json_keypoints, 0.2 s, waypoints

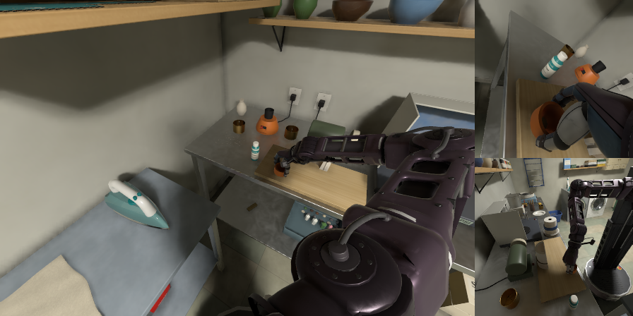R 372 -505 58, -1 0 -100, 93 -37 0, 49, tips 13 7 105, 20 68 105, 5 68 105, -8 34 49, -18 34 44. Base. Head -40 43. Camera 114 -57 573, 56 -47 -68, -64 -77 0
{"arm": {"points": [372.8, -505.3, 178.4, 340.2, -492.8, 58.5, 404.0, -518.1, 58.2], "thumb": [12.6, 6.8, 104.5], "index": [20.4, 67.9, 105.2], "middle": [5.0, 68.1, 105.1], "ring": [-8.4, 34.2, 48.7], "little": [-18.0, 33.8, 43.8]}, "base": [0.0, 0.0, 0.000], "head": [-0.699, 0.751]}

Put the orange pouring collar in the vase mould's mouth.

{"arm": {"points": [372.5, -505.1, 216.2, 346.9, -495.4, 96.3, 396.8, -515.2, 96.1], "thumb": [13.5, 23.8, 102.5], "index": [19.3, 59.3, 104.2], "middle": [5.0, 58.5, 103.1], "ring": [-8.4, 34.7, 48.0], "little": [-17.8, 34.4, 43.2]}, "base": [-0.1, 0.0, 0.000]}
